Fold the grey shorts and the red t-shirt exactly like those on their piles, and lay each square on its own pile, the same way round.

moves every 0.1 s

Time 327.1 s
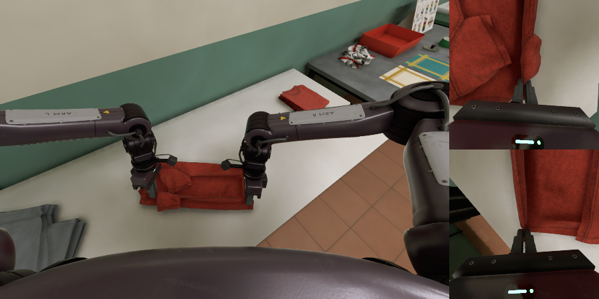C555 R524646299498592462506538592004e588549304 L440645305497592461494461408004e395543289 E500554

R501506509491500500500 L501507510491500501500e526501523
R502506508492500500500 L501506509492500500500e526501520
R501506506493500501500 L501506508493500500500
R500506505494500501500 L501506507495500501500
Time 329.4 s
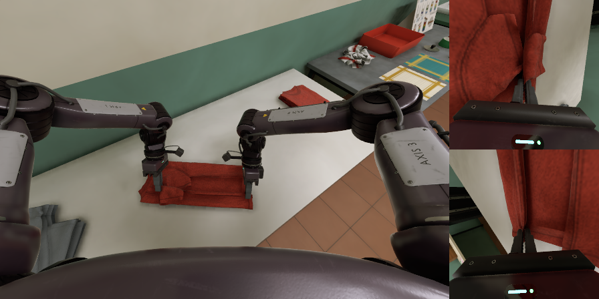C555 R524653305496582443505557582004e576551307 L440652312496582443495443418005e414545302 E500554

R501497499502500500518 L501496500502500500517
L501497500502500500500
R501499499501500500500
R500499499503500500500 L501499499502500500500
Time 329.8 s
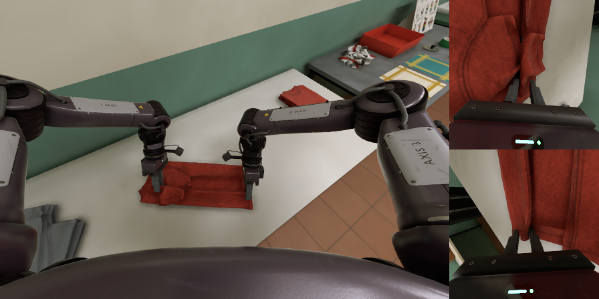C555 R524652305496583445505555583022e577551307 L440651313497583445495445417022e412544302 E500554

R500499499504500500500 L501499499503500500500
R501499499505500500500 L500499499505500500500
R501500500507500499500 L500499499507500500500
R501500502509500499500 L500500501509500500500
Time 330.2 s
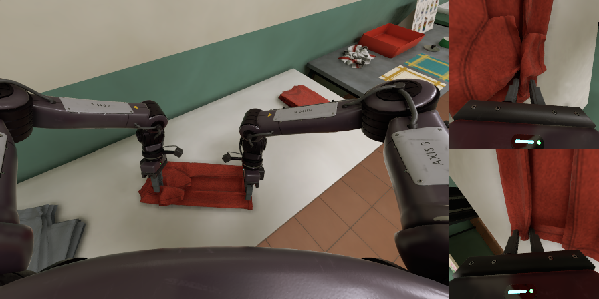C555 R524652306496587451505550587022e580549306 L440651313497586450495450414022e408542299 E500554

R500501504510500500500 L501501504511500499500
R501502506511500500500 L501501506512500499500
R501502507512500499500 L501501507512500499500
R501501508512500499500 L502501507512500499500
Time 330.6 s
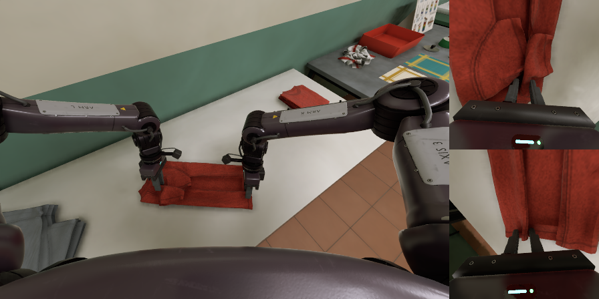C555 R524653308498594467505533594022e584548305 L441651316498594467494467406022e401541295 E500554

R501501508511500499500 L501500508511500499500e487505490
R501500508510500500500 L501500509509500500500e490506493
R501500508508500500500 L501500509508500500500
R501499508506500500500 L501499511507500500500
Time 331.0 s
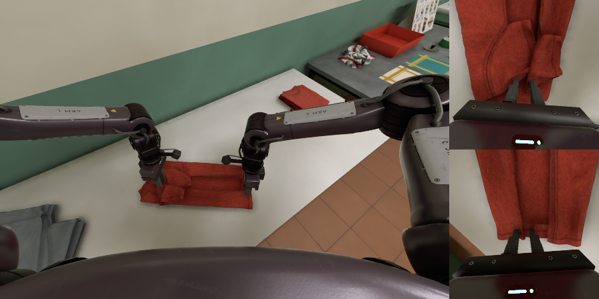C555 R525653313498598481506519598022e586546305 L441652320499598481494481402022e397542291 E500554

R500499509506500500500 L501498511506500500500
R500499509506500500500 L501498509505500500500
R502499507505500499503 L501498507505500500500
R505498504504500499500 L501497504505500499500
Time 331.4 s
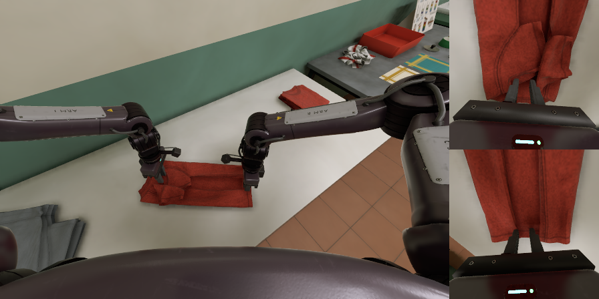C555 R525653317499599489506511599022e586546305 L441651324499599489494489401022e396542290 E500554

R506496502504500500504e505494498 L499494500504500499503
R508491501504501500500e506491497 L497490496503500500500
R510485501503500500506 L496486494503500500505
R512480500503500500500 L495482492503500500500
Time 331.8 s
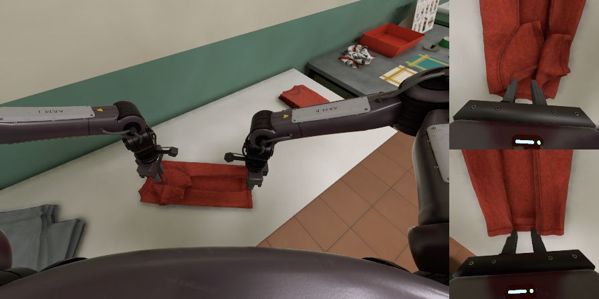C555 R528649318499600495506505600028e589542303 L440647324500600495494495400027e392540286 E500554

R514478498503500500500 L493479489503500500500
R516475497503500500500 L492475488503500500500
R516474496503500500500 L492476486503500500500
R510484497 L495485490
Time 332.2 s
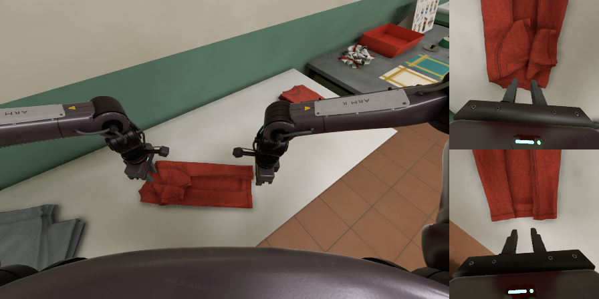C555 R534639317499600500506500600028e598536298 L436637319500600499494499400027e385537277 E500554

R504495499500500500503 L498495496500500500503
R501500500
L501500500
hold
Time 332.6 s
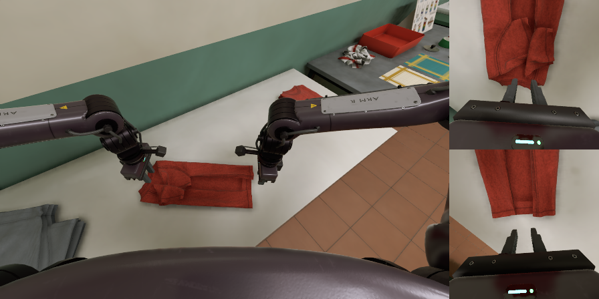C555 R535638317499600500506501600031e599535297 L436636318500600499494499400031e384537275 E500554

hold
hold
hold
hold
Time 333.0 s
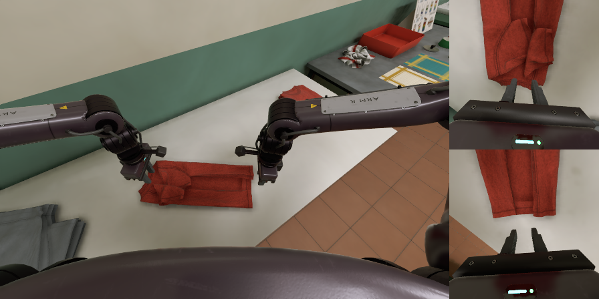C554 R535638317499600500506500600031e599535297 L436636318500600499494499400030e384537276 E500554

hold
hold
L502499490503500499500
L503500481506500498500
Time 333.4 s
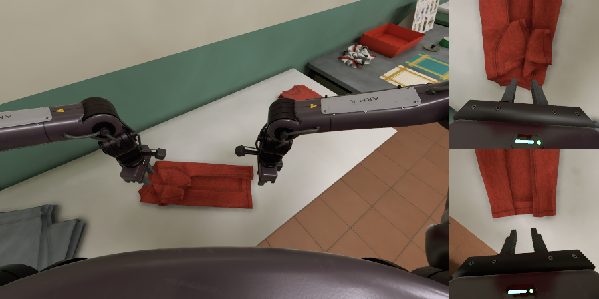C555 R535638317499600499506501600031e599535297 L436636317501600501494501400030e383537274 E500554

L505500475508500497500
L507500472509501497500
L507501472509501496500
L507503474510501495503
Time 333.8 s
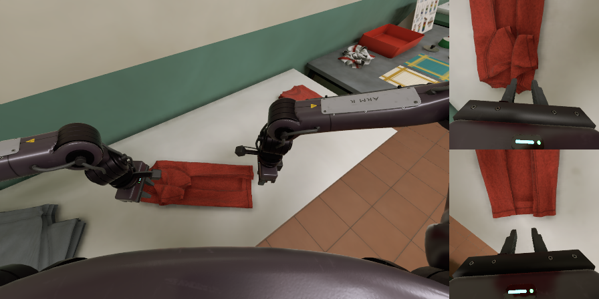C554 R535638317499600500506500600031e599535297 L439637304507599516493516402030e376542260 E500554

L508504477512501495500
L507503480511500496500
L504501488507500497500
hold
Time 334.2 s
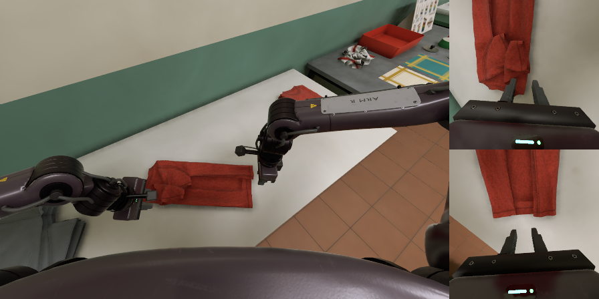C554 R535638317499600500506500600031e599535298 L441638298512595529494529405033e372549242 E500554

hold
hold
L500499499
Le500501502
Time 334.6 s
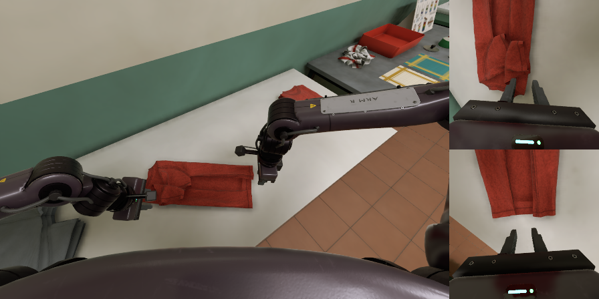C555 R535638317499600499506501600031e599535297 L441638298512595528494529405033e372549241 E500554

hold
Le500500504
Le500500504
Le500501504
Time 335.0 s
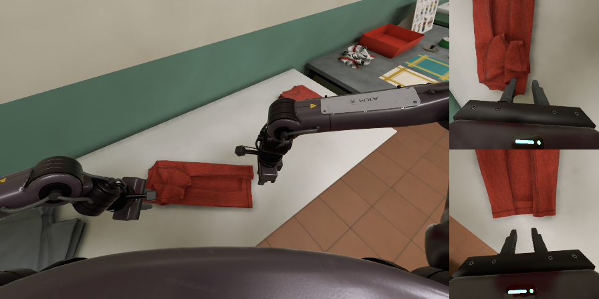C554 R535638317499600500506500600031e599535298 L441638298512595528494529405033e372549241 E500554

Le500501503
Le500501503
Le500501503
Le500501503
Le500501503
Le500501503
Le500501503
Le500501503
Le500501503
Le500501503
Le500501503
Le500501503
Le500501503
Le500501503
Le500501503
Le500501503
L501499499e501523493
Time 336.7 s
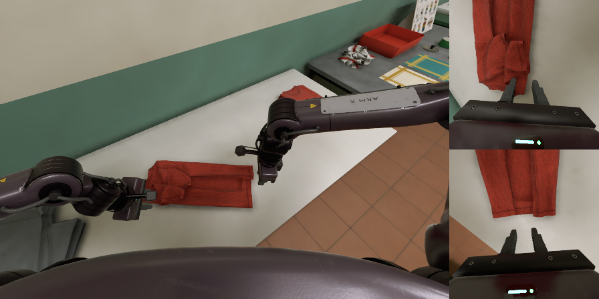C554 R535638317499600500506500600031e599535298 L441638298512595528494529405033e372549241 E500554

L505499499501501500500e501500504
L512500500503503498500e501501501
L506501499505501498500
L496502496505499499500
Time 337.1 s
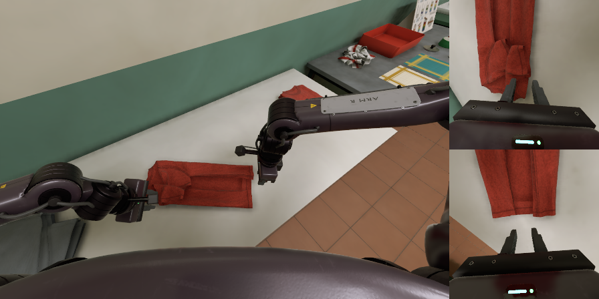C555 R535638317499600499506501600031e599535297 L443639298514593533493534406033e371549239 E500554

L496502495505499498500
L500502497506500498500
L504506499509501497500
L506511501513502496500
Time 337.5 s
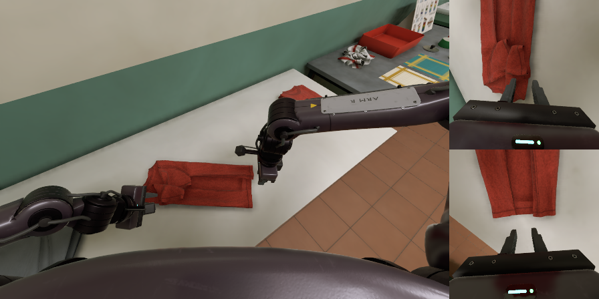C554 R535638317499600500506500600031e599535298 L443641297519588543494544411033e372549229 E500554

L506513501514502496500
L505513501514502496500
L505512503510501497500
L504511504506500499500
